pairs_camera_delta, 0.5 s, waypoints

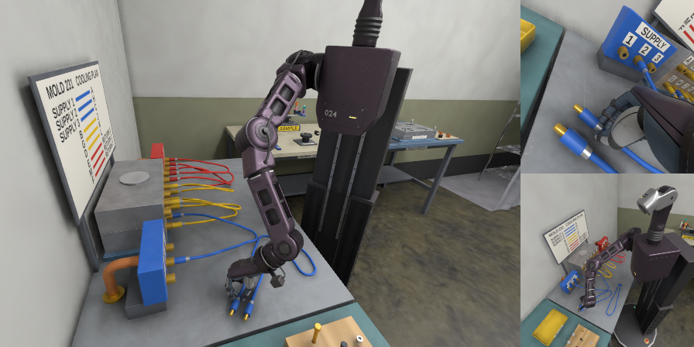R -60 312 626, -16 94 31, -97 -21 12, 6, tips 13 25 105, 19 45 104, 5 43 105, -8 34 54, -18 33 49. Base. Camera 572, 7 -90 -44

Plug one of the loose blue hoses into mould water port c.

position x=+0 y=-23 z=-11 rotation rx=-2.6 ry=+2.0 rz=-3.4 grip=-6 thumb thumb_x=+2 thumb_y=+24 thumb_z=-9 index index_x=-2 index_y=-7 index_z=-3 middle middle_x=-1 middle_y=-10 middle_z=-5 ring ring_x=+0 ring_y=+0 ring_z=-4 little little_x=+1 little_y=+0 little_z=-3 | base forward=+0 left=+0 turn_left=+0.0
